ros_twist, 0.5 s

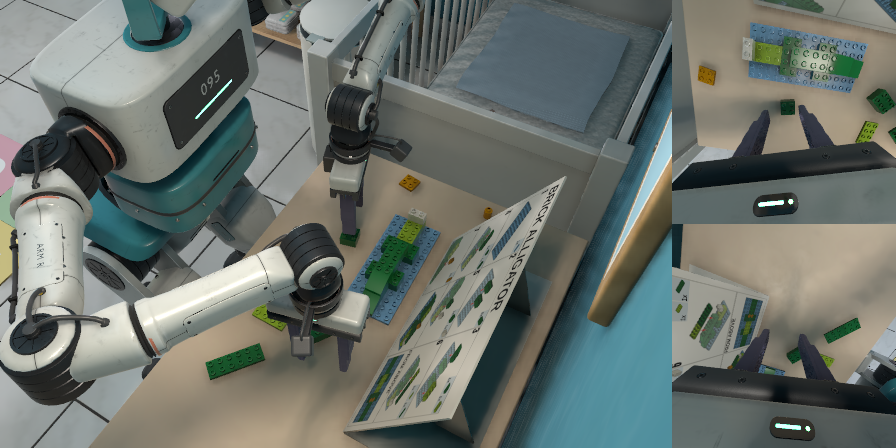R 460 -230 118, 0 0 -100, -98 -18 0, 54. L 359 59 70, 0 0 -100, 27 -96 0, 54. Base. Camera 699 -569 977, -31 52 -79, 88 47 -4

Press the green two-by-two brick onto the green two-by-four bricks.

right_twist: {linear: {x: 0.000, y: 0.000, z: 0.000}, angular: {x: 0.00, y: 0.00, z: 0.00}}
right_gripper: {position: 0.054}
left_twist: {linear: {x: -0.006, y: -0.016, z: -0.024}, angular: {x: 0.02, y: 0.00, z: -0.17}}
left_gripper: {position: 0.054}
cmd_vel: {linear: {x: 0.000, y: 0.000}, angular: {z: 0.000}}
